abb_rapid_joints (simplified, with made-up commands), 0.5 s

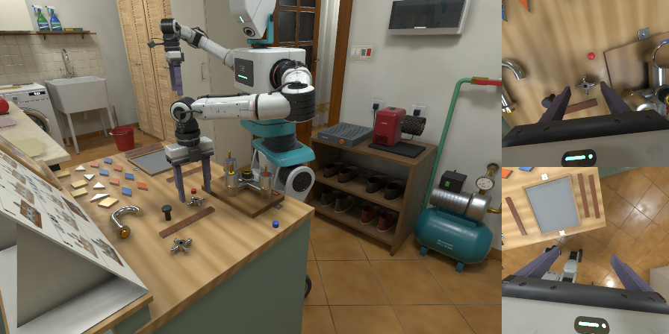R joints 128 50 -102 111 -62 97 -120, 384 -216 260, 0 0 -100, 0 -100 0, 128. L joints 82 64 -88 100 86 -86 -42, 454 355 42, 0 0 -100, -97 -22 0, 74. Torso joints 369. Base. Camera 584 1122 481, -35 -84 -42, -92 39 -2
T_ROB_R: MoveAbsJ [127.7,49.9,-102.3,111.3,-61.7,97.2,-119.5], v10, fine, tool0;
T_ROB_R: g_MoveTo 128.0;
T_ROB_L: MoveAbsJ [82.2,64.5,-87.7,99.8,86.1,-86.2,-41.7], v10, fine, tool0;
T_ROB_L: g_MoveTo 73.9;
Set_torso [369.0];
Set_base [0.0,0.0,0.0];

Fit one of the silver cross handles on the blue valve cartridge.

T_ROB_L: MoveAbsJ [80.7,64.4,-88.1,99.6,85.0,-84.3,-41.2], v30, fine, tool0;
